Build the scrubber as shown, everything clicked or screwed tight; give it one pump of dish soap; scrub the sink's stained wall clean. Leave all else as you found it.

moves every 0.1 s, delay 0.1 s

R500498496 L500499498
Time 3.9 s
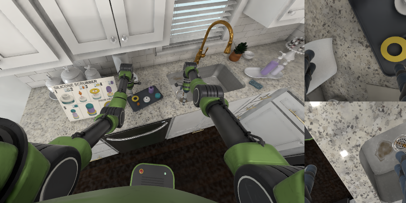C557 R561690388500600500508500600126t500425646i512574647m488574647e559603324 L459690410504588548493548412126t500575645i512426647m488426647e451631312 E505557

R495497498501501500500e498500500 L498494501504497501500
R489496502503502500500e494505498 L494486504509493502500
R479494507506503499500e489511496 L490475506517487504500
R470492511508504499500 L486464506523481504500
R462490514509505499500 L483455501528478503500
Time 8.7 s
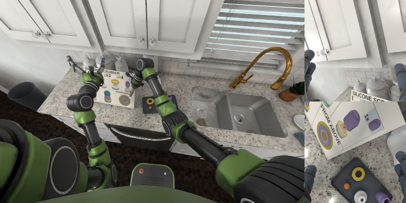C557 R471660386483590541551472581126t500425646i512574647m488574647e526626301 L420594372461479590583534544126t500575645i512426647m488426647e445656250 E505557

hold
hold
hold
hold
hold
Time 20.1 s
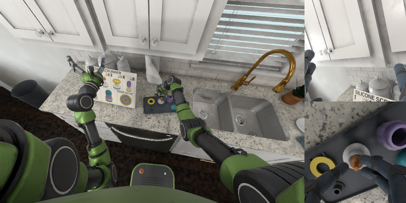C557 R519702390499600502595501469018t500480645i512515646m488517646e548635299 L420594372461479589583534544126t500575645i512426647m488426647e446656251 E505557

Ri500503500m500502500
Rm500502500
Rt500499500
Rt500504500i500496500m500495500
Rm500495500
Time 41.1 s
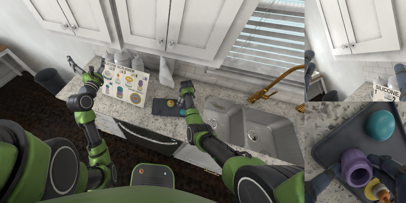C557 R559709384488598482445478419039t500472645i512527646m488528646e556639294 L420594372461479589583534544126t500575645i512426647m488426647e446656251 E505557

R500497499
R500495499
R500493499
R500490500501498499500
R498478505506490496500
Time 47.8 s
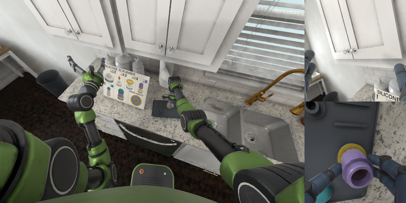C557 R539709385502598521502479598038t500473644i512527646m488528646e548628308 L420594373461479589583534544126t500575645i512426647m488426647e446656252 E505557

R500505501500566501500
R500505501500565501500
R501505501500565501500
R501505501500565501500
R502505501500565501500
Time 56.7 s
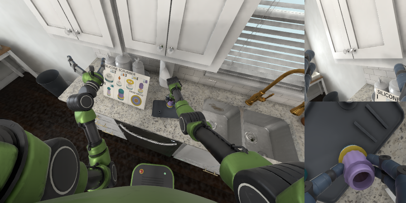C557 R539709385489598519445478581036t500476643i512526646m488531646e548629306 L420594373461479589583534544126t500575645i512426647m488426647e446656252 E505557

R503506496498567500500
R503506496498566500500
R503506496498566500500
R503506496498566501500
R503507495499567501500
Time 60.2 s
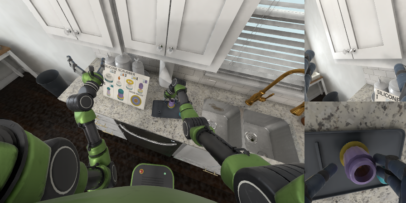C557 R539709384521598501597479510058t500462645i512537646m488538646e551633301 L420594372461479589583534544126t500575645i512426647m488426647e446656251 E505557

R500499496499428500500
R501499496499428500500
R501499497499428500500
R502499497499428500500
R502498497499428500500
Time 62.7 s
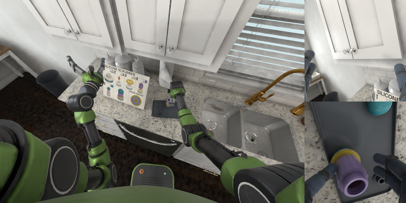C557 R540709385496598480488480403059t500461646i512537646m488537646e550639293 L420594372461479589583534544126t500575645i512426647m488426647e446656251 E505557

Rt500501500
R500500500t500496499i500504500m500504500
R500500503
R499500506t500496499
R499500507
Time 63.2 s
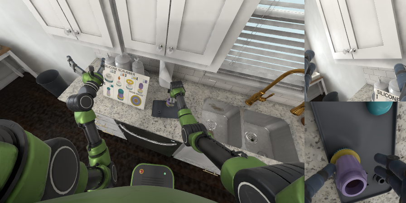C557 R540709385496598480487480403065t500458645i512540646m488540646e550639294 L420594372461479589583534544126t500575645i512426647m488426647e446656251 E505557

R499500508t500500501
R499500508500499500500t500501500
R499500507t500501500
hold
hold
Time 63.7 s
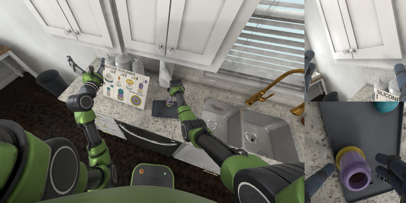C557 R539710389496598480488479403067t500457645i512541646m488541646e549635298 L420594372461479589583534544126t500575645i512426647m488426647e446656251 E505557

hold
hold
R499498500t500505500i500495500m500495500
R498498500
Rt500505500i500495500m500495500
Rt500505500i500495500m500495500
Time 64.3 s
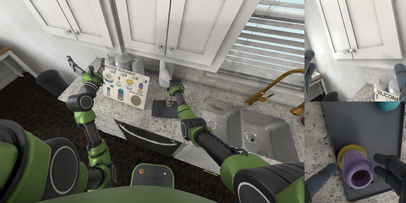C557 R539710390496598480488480403059t500461645i512537646m488537646e549635299 L420594372461479589583534544126t500575645i512426647m488426647e446656251 E505557

Rt500505500i500495500m500495500
Rt500505500i500495500m500495500
Rt500505500i500495500m500495500
Rt500505500i500495500m500495500
R501497499t500505500i500496500m500495500
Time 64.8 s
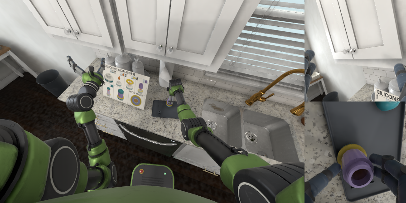C557 R539709390496598480488479403045t500468645i512531646m488531647e549634299 L420594372461479589583534544126t500575645i512426647m488426647e446656251 E505557

R501495499t500505500i500495500m500501500
R501495496t500501500i500501500m500499500
R502495492t500513496i500491498m500490497
R503497487t500525491i500481495m500479494
R503498485t500533485i500473491m500472491
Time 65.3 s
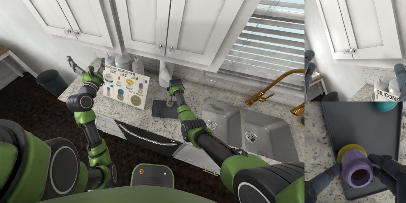C557 R539708388496598480488480403039t500472645i512528646m488529646e549636298 L420594372461479589583534544126t500575645i512426647m488426647e446656251 E505557

R503499486
R502501489i500474491m500472491
R502503494
R501505497
R501506498
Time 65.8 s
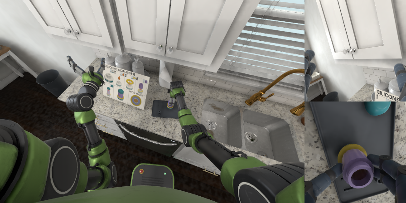C557 R540709384496598480488480403037t500474644i512527646m488529646e550639293 L420594372461479589583534544126t500575645i512426647m488426647e446656251 E505557

R500506499
hold
hold
hold
hold
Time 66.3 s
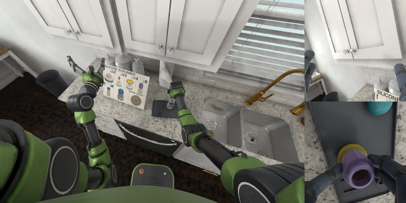C557 R540710385496598480488480403037t500474644i512527646m488529646e550639294 L420594373461479589583534544126t500575645i512426647m488426647e446656252 E505557

R501504498499513500500
R502506497499527500500
R502506497500544500500
R502506496500555500500
R501506496500562499500t500529488i500473490m500471490
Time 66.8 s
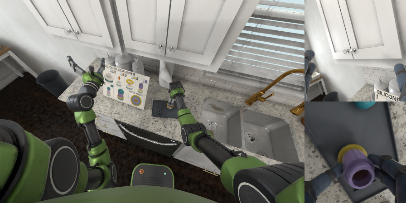C557 R540710385489598482457479412037t500474644i512528646m488529646e550639295 L420594373461479589583534544126t500575645i512426647m488426647e446656252 E505557

R501506496500565499500
R500506496499566499500
R500506496499566499500
R499506496499566499500
R499506496499566499500
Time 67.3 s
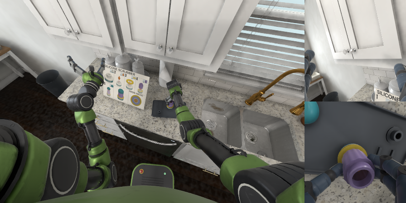C557 R540710384479598498404479483037t500474644i512528646m488529646e548636298 L420594373461479589583534545126t500575645i512426647m488426647e446656252 E505557

R498506497499566500500t500530487i500474491m500472491
R498506497499566500500
R498506498499566500500
R498506499499566500500
R498505499499566500500
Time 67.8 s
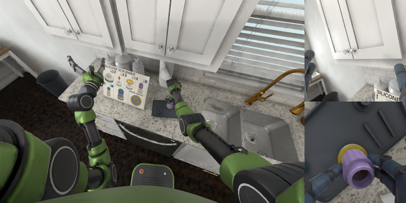C557 R539710384487598516431479569037t500474643i512527646m488529646e547631304 L420594373461479589583534545126t500575645i512426647m488426647e446656253 E505557

R498506500499566500500
R499506500500565500500
R499505500500565501500
R500506501500566501500
R500506501500566501500
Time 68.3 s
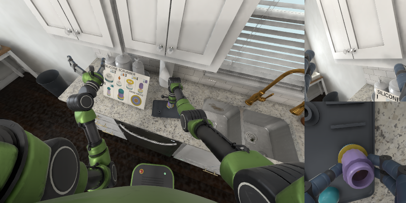C557 R539710384506598520517479596037t500474644i512527646m488529646e548628308 L420594373461479589583534544126t500575645i512426647m488426647e446656252 E505557

R501505501500566501500
R501505501500566501500
R502506501500566501500
R502506501500566500500
R503506501500566500500
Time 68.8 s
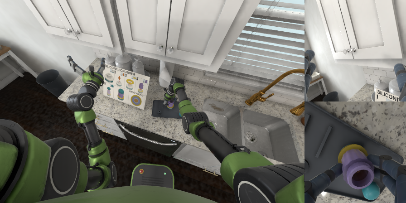C557 R539711385520598507589479542037t500474644i512527646m488529646e551630305 L420594373461479589583534544126t500575645i512426647m488426647e446656252 E505557

R504506500501566500500
R504506500501566500500
R504506499501566500500
R505506499501566500500
R505506498501564500500
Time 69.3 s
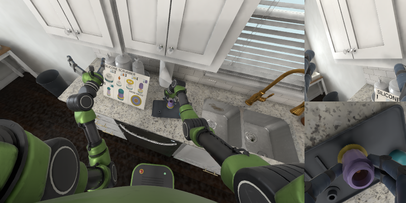C557 R539711385517598488585479451037t500474643i512527646m488529646e552635300 L420594373461479589583534544126t500575645i512426647m488426647e446656252 E505557

R504506498501555500500
R503505497500543500500
R502505497500527500500
hold
hold
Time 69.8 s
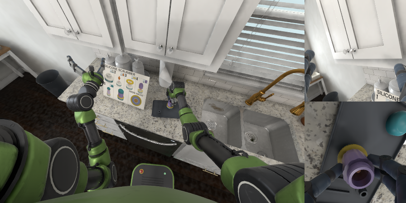C557 R539711385506598480537480409037t500474643i512527646m488529646e551638296 L420594373461479589583534544126t500575645i512426647m488426647e446656252 E505557

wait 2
R501503497t500524491i500480494m500479494
R501501497t500508498i500493499m500493499
R501499497t500499500i500501500m500501500
R501498497500498500500t500498500i500502500m500502500
R500498497500486500500t500498500i500503500m500503500
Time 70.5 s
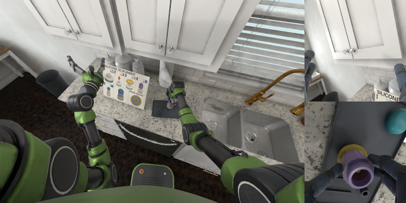C557 R539710385506598480535479408039t500472644i512528646m488530646e551638295 L420594373461479589583534544126t500575645i512426647m488426647e446656251 E505557

R500499497500471500500t500497500i500504500m500504500
R499499497500453500500t500492501i500507500m500507500
R498499497500440500500t500490501m500505500
R498499498500432500500t500491501i500505500
R498499498500429501500t500497501
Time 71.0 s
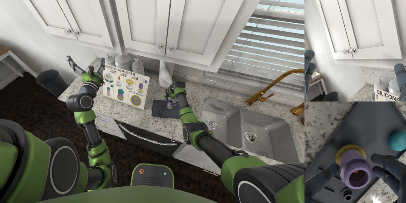C557 R539710384515598484572479434054t500464645i512535646m488536646e551637296 L420594372461479589583534544126t500575645i512426647m488426647e446656251 E505557

R498499498500428501500
R499499498500428501500
R499499497500428501500t500501500
R500499496499428501500
R500499496499428501500
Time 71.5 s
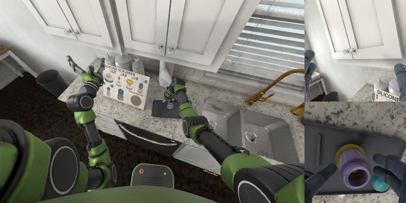C557 R539710384521598505593478530059t500461645i512537646m488537646e551633302 L420594372461479589583534544126t500575645i512426647m488426647e446656251 E505557

R501499496499428501500
R501498497499428500500
R501499496499428500500
R501499497499428500500
R502499497499428500500
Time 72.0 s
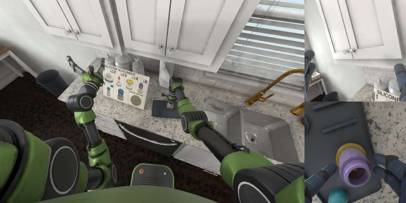C557 R539710383505598521518479596059t500461645i512537646m488537646e549629306 L420594372461479589583534544126t500575645i512426647m488426647e446656251 E505557

R503498498500428500500
R503499498500432499500
R502499497499451499500
hold
hold
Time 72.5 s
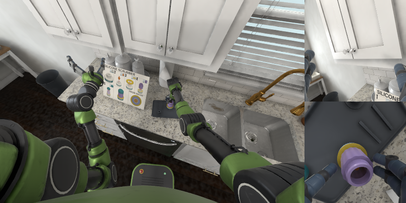C557 R540710383486598515430479568059t500461645i512537646m488537646e547631303 L420594372461479589583534544126t500575645i512426647m488426647e446656251 E505557

hold
hold
hold
Rt500505500i500495500m500495500
hold
Rt500505500m500495500
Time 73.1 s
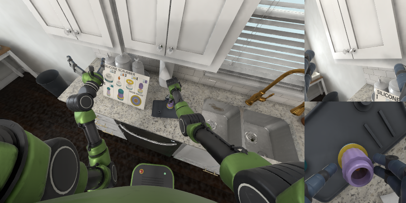C557 R540710383485598514425480563057t500462645i512537646m488536646e547631303 L420594372461479589583534544126t500575645i512426647m488426647e446656251 E505557

R501499499t500505500i500496500m500495500
Rt500505500i500496500m500495500
Rt500505500i500496500m500495500
Rt500505500i500496500m500495500
Rt500501500i500500501m500499500
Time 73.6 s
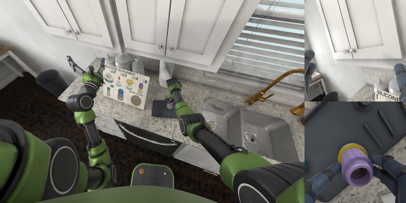C557 R540710383485598514425480563042t500470646i512530646m488529647e547631303 L420594372461479589583534544126t500575645i512426647m488426647e446656251 E505557

Rt500512496i500491498m500491497
Rt500525490i500481494m500481494
Rt500533485i500473491m500474491
Rt500531486
Rt500531487i500473491m500473491
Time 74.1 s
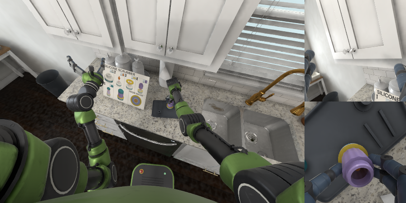C557 R540710383485598514425480563037t500474644i512529646m488528646e547631303 L420594372461479589583534544126t500575645i512426647m488426647e446656251 E505557

R500500499t500530487
R500502499
R500504499
R500505498501506500500
R500505498501519500500
R499505498500535500500
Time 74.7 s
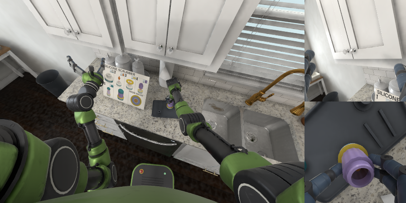C557 R540711383486598514426480564037t500474644i512529646m488528646e547630304 L420594372461479589583534544126t500575645i512426647m488426647e446656251 E505557

R498505498500550500500
R498505499500560501500
R498505499500565501500
R498505500500567501500
R498505500500567500500
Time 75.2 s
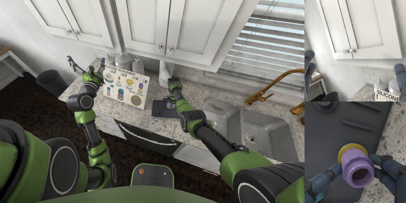C557 R539711384498598521484479596037t500474644i512529646m488528646e548628308 L420594373461479589583534545126t500575645i512426647m488426647e446656252 E505557

R499506501500563500500
R500507501500556501500
R500508501500549501500
R501509501500545501500
R501509501501543500500
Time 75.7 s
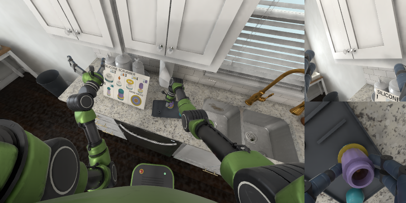C557 R539711384515598514563480575037t500474643i512529646m488528646e550628308 L420594373461479589583534544126t500575645i512426647m488426647e446656252 E505557

R502510501501543500500
R502511501501543500500
R503512501500543500500
R503513501500543500500
R504514500500543500500
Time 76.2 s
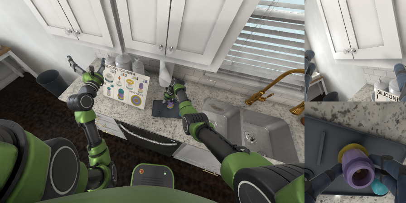C557 R538712385521598503595479523037t500474643i512529646m488528646e551631305 L420594373461479589583534545126t500575645i512426647m488426647e446656253 E505557

R504514500500543500500
R505514500500543500500
R505514499500536500500
hold
R505514498500510500500
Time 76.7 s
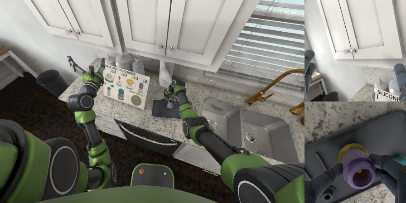C557 R539712386519598491591479465037t500475643i512529646m488529646e552634302 L420594373461479589583534545126t500575645i512426647m488426647e446656253 E505557

hold
hold
hold
R505513497499515500500
R505514497499529500500
